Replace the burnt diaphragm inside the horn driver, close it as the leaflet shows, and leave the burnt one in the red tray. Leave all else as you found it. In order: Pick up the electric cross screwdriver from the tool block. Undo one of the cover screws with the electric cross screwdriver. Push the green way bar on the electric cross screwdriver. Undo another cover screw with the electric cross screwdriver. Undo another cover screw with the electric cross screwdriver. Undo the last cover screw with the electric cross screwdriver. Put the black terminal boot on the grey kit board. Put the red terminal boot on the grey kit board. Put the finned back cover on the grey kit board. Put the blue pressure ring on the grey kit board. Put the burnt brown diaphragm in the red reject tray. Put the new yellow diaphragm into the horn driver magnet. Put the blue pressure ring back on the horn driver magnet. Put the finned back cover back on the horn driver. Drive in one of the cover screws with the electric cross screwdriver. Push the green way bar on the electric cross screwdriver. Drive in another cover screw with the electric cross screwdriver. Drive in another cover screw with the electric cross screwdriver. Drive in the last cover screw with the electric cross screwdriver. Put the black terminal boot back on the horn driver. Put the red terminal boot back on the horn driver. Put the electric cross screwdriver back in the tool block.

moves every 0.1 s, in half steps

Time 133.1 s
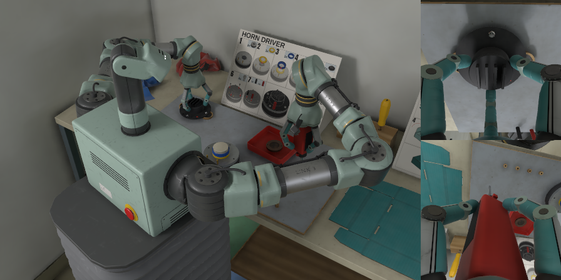C540 R554733520499600500443500582041t500472644i526513645m475513645e579694458 L470783645500600500600500491064t500539647i534480647m465480647e412706608

Lt500492498i489506497m511506497
Lt500480493i475514490m526515490
Lt500469487i463521480m538522480
Lm537522480
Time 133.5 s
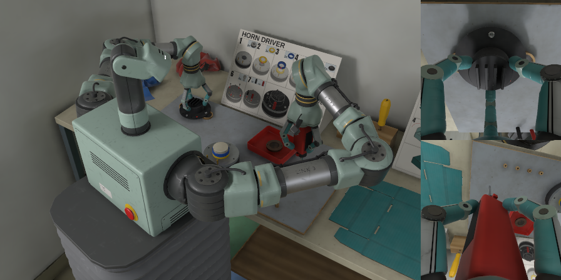C540 R554733520499600500443500582041t500472644i526513645m475513645e579694458 L470783645500600500600500491059t500537646i532481646m467480646e412706608

hold
L498492496
L498490496
L500488497
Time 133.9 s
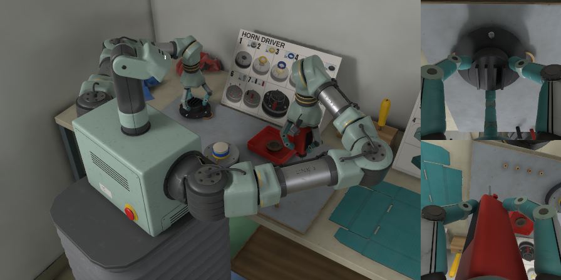C540 R554733520499600500443500582041t500472644i526513645m475513645e579694458 L470783644500600500600500491059t500536646i532481646m467480646e412706608

L499488499501500501500
L499486499
L498484496
L498480496
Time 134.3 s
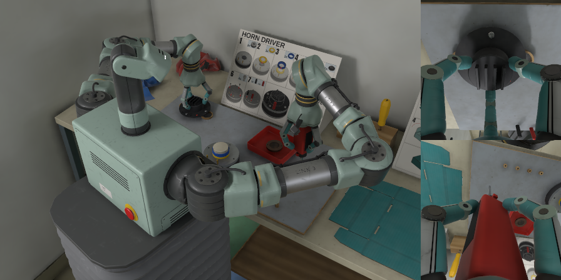C540 R554733520499600500443500582041t500472644i526513645m475513645e579694458 L470781645500600500600500491059t500536646i532481646m467480646e412705608

L500476497
L500474497
L500478497
hold
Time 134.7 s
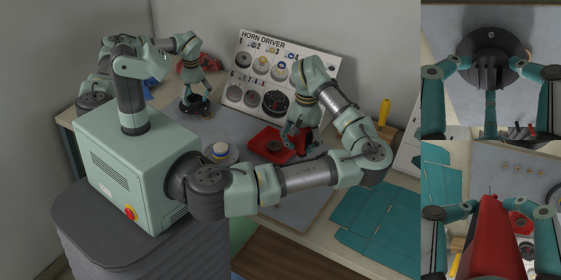C540 R554733520499600500443500582041t500472644i526513645m475513645e579694458 L470778645500600500600500491059t500536646i532481646m467480646e411703608

hold
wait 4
L500494494
hold
hold
